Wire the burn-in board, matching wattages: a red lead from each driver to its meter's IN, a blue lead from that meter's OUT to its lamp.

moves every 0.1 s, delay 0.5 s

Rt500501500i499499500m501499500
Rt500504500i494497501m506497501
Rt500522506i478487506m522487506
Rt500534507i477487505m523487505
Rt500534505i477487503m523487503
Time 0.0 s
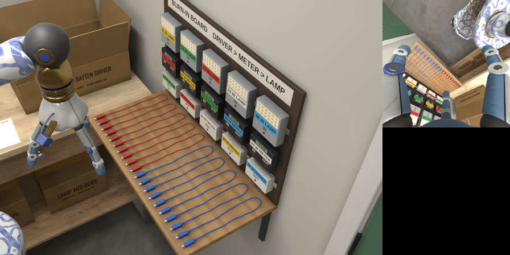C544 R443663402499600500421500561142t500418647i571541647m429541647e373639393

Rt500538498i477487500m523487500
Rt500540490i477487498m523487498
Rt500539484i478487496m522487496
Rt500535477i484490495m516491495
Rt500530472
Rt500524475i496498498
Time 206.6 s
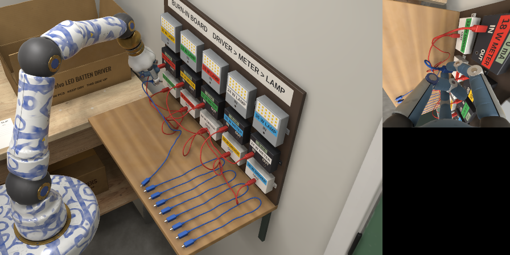C544 R473721543534592521592463516018t500528599i511502644m488503644e415645459

hold
hold
hold
hold
R505500502502502498500
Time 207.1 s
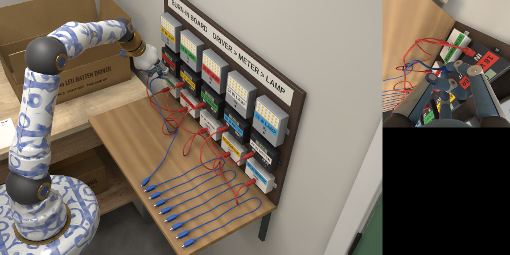C544 R477724552542586527572449547018t500528599i511502644m488503644e417647464

R510501505503503496500
R510501506
R509500506499501498500
R507500505494500495500
R506501506490500493500
R506501505497500498500
R506501503508500505500
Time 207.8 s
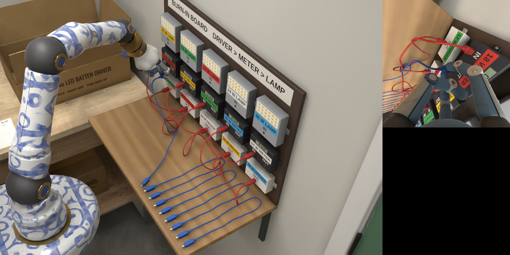C544 R479724553545584529572446544018t500528599i511502644m488503644e417648464

R507500499515500509500
R506500499515500509500
R504500501504500502500
R502501502493500495500
R501501503492500495500
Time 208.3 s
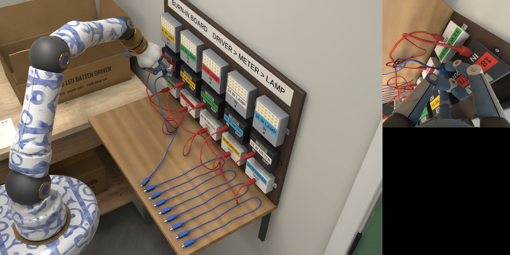C544 R481724555551583521568446548018t500528599i511500642m488500643e418651470

hold
hold
hold
Rt500500502i504504500m496503499
Rt500500499i506503499m494504499
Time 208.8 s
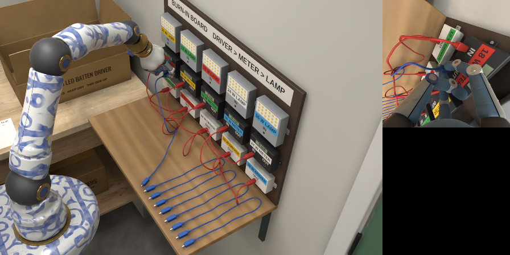C544 R482724555545584531572445542018t500528599i511498642m489499642e419649466

Ri506504499m494504499
R501500500i506504499m494504499
Rt500499501i505507504m496506503
Rt500500501i500505503m501505503
Ri497503503m504503503
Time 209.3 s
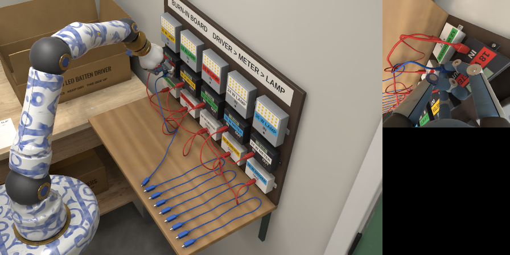C544 R482724555546584529572445544019t500528600i512499641m488499642e419649467

Rt500500501i497502502m503502502
Rt500500502i499502503m501501503
Rm499501502
Rt500501502i500503503
Ri500504502
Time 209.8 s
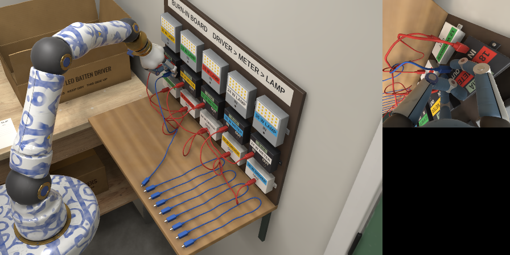C544 R483725555547584529572445543030t500527599i519507643m481507643e419650467

R500499500499499500500i501505502
R498495497495496504500i501506501
R494490495491491506500i502506500
R492486494487479501500i502504499
R491485494483467493500i500498499
R491487493480457487500i499496499
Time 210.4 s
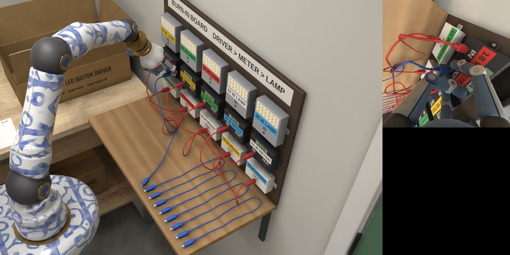C544 R483724555546584529571445544028t500529602i516508647m483509646e419649467

R490491492478450484500
R491494493476447483500i499498500m500501500
R494497494475447483500
R497498497475447483500
R499499499475447482500
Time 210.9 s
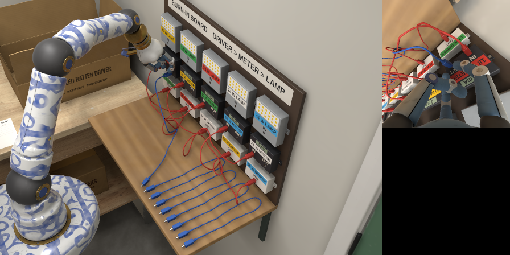C544 R479719552540588525548457576031t500529602i518513647m483509646e421649465

R501500501475447482500
R502502502474448481500
R503504503474448481500
R503506504474448481500
R504509505475451482500
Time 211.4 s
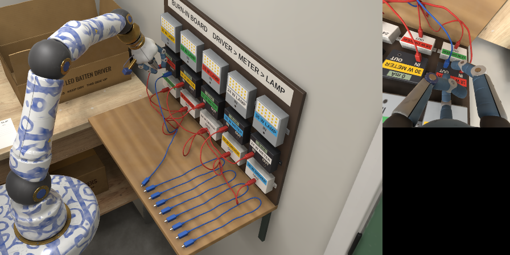C544 R476716550542587527453495588029t500529602i517510647m483510647e421646459

R505512505477456484500
R505514504481465487500
R505513504487474490500
R503508502493486494500
hold
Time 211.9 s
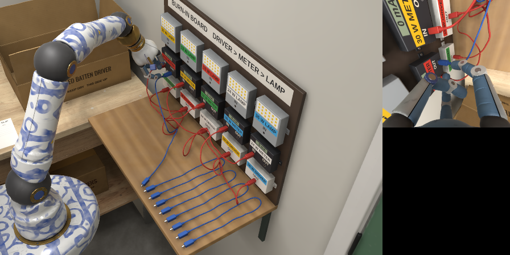C544 R477718551545585529411545507029t500529602i517510647m483510647e424647458

R499500500500499500500
hold
R500500500500500500500
Ri493496501m506496501
Ri486492493m513492493
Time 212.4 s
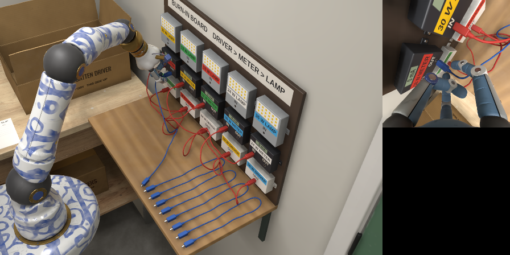C544 R480724553546584529429555456029t500529602i517510647m483510647e428649460

Ri486492493m514492493
Ri487492492m514492492
R501499500i487493491m514494491
Ri486494491
Rt500499498m513496492
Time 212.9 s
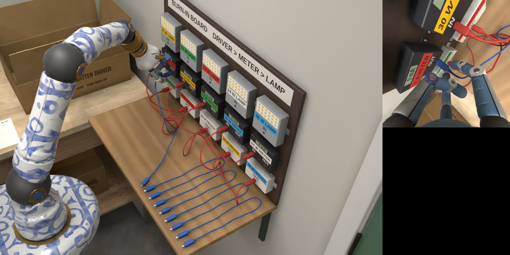C544 R479724553546584529430555455025t500529602i514508647m486508647e428649460

Rt500499497i487496492
hold
hold
hold
R504500501
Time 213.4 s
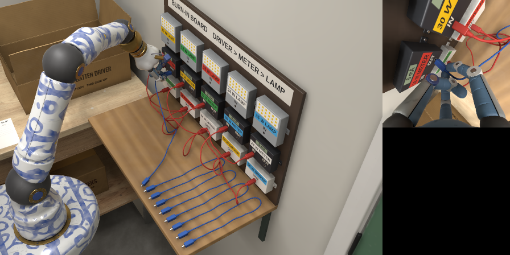C544 R479724553546584529429554455015t500528601i509503643m491503643e428649459

R505500502
R508499503
R510500504
R511500505
R512500506
R509500504t500500499i489493493m510492493
R504500502
hold
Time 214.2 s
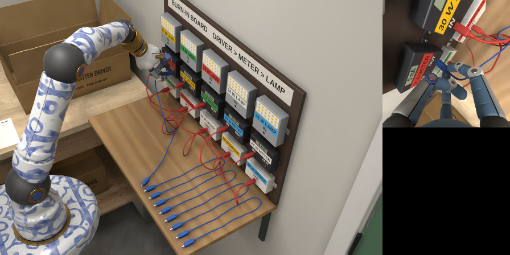C544 R480724553546584529429554454017t500528600i509506644m492506643e429649460

Rt500500501m512492493
hold
hold
Rt500500502i506504499m494504499
Rt500501503
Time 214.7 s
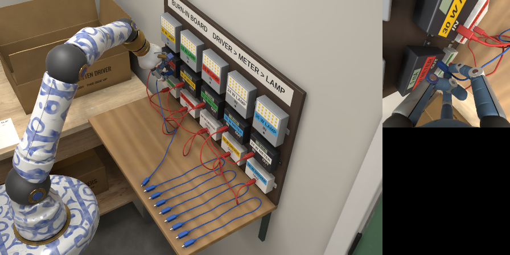C544 R481724554546584529429554454019t500528599i509508644m491508644e430650461

Rt500500501i507503499m493503499
R501500500t500500498i508503499m492501498
Ri504502500m492502499
Ri501499502m498500502
Ri497497502m504497502
Ri497496502m506496501
Rt500500501i499498502m504497502
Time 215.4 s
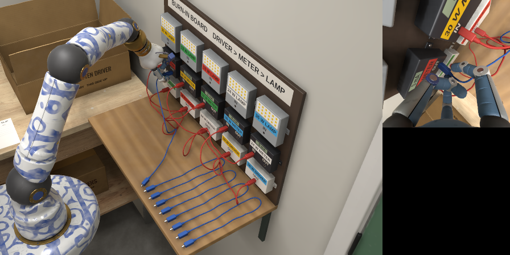C544 R482724554546584529429554455029t500528602i515512642m484512642e430650461

Ri500499502m501498502
Rt500500502m499499503
Rt500500502
R500499500m500500501
R497492498
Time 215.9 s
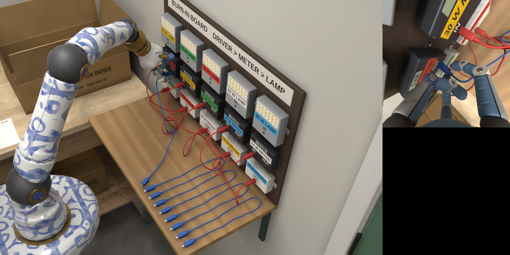C544 R482724554546584529429555455029t500528599i516510644m483511644e430650461

R493485493
R489481480498500502500
R488483466496500505500
R492492450494500509500
R495501439492500513500
R498509434490500515500
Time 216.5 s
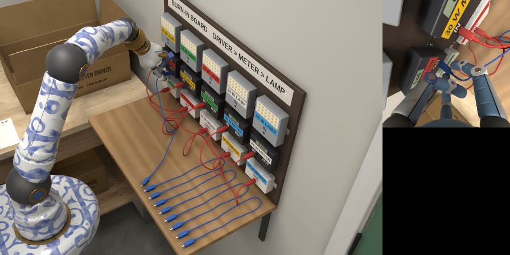C544 R481722554546584529430555455028t500528602i516510646m483509647e430650460

R499513434489500516500
R500516435489500517500
R501518435489500518500
R501520436489500518500
R501522436488500518500
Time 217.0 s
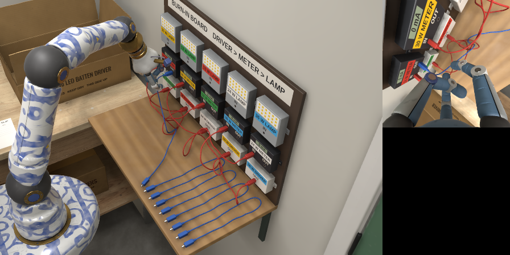C544 R477718531534591522423541451028t500528602i516510646m484509647e423643447

R500524437488500517500
R499526437488500517500e520505490
R498529438489500518500e529509483
R498531441489500518500e537513477
R496530450489500517500e538515480
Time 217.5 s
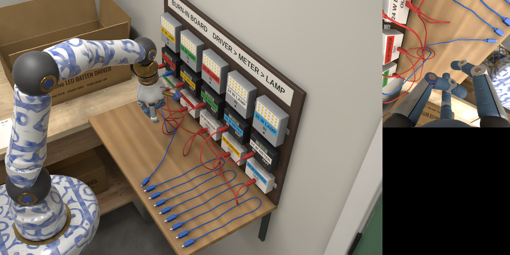C544 R476727498507600505416508446028t500528602i516510646m484509647e420640437

R494528462490500515500e535516488
R494523476491499512500
R495518487493499509500
R496510494
hold
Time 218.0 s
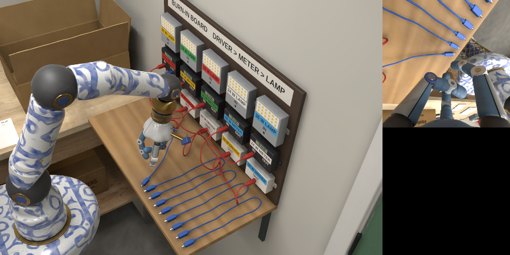C544 R475741466477596486419473447028t500528602i516510646m484509647e431643430

hold
hold
R507510504500501501500e516510495
R512520508e527518495
R512523507e524518498
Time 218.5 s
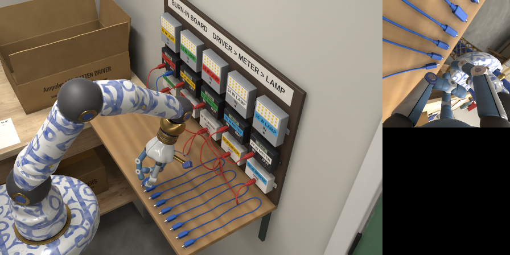C544 R472750457462589475426455451028t500528602i516510646m484509647e444650427

R507518505
R503513503500501499500
R502509501
hold
R500501500
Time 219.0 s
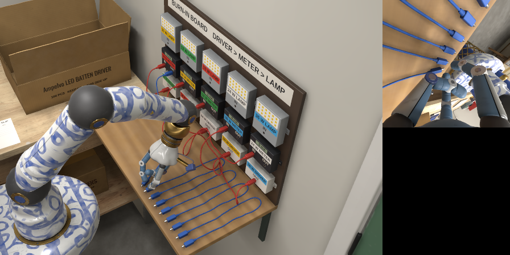C544 R475755458461589475426454451028t500528602i516510646m484509647e450654426

hold
hold
Ri494496500m506496500
Ri487492493m513492493
Ri487492493m513492493
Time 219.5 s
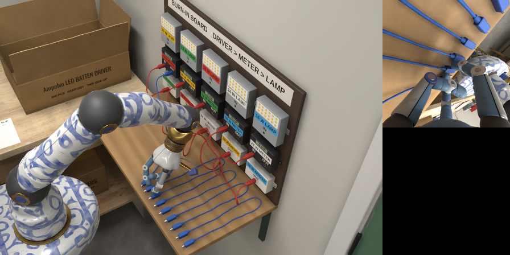C544 R477760459462589475425454452028t500528602i516510646m484509647e454658427

Ri487493492m514494492
Ri485497492m515497492
Ri485499492m516499492
Rt500500498
Rt500500497
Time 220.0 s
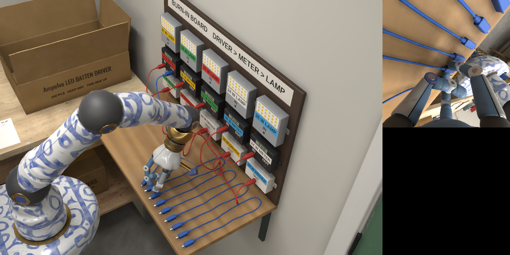C544 R477760460462589475425455452020t500528602i512505645m488504645e454658427

hold
hold
hold
R500493500500501499500
R500485502499504498500
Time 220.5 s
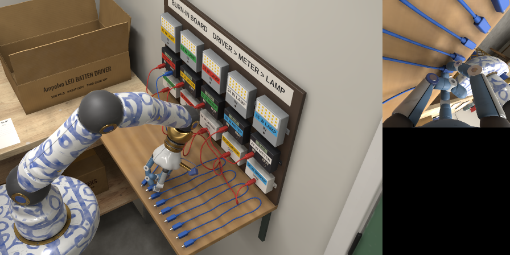C544 R477760460462589475425455452018t500528601i511503643m489503644e454658427

R500474507498513493500
R501466513496522489500
R501462519495533484500
R502464525495542480500
R503467529496548479500
R503470532499549481500
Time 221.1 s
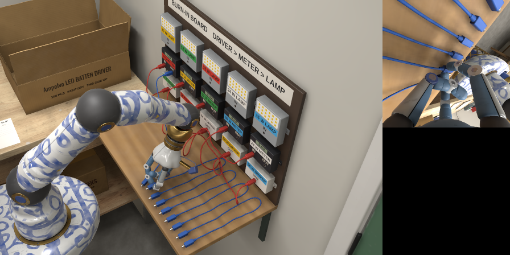C544 R477757460463590476423455454018t500528599i511503643m489503644e452656427

R504474534502550483500
R505476535504550484500
R506478537506551485500
R506480538509551487500
R506483538512550488500
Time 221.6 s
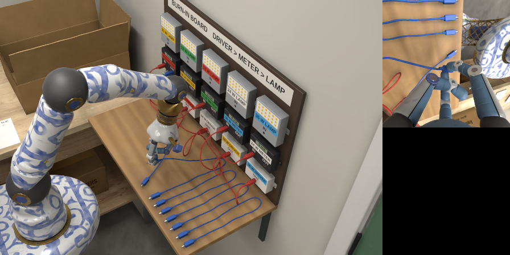C544 R478740471480597487403481513018t500528599i511503643m489503644e434645431

R508485538514550490500
R509487540517550491500
R510490540519549493500
R511493540522548494500
R514497539524547496500
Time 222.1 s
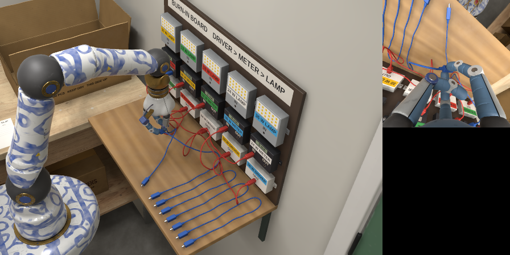C544 R481728490504600502448500586018t500528599i511503643m489503644e422641436

R516502535524541497500
R516506530522535498500
R513508520516525499500
R509507511511516499500
R505505503506508499500
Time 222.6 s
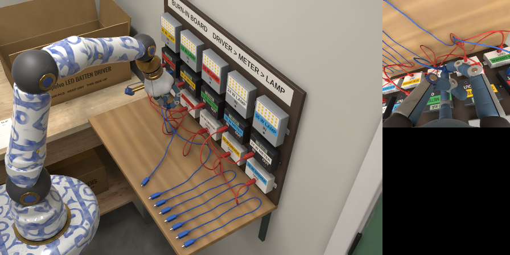C544 R487722511528594518532473591018t500528599i511503643m489503644e419640440

R502502500
hold
hold
R504500502500501500500
R507499505500502499500
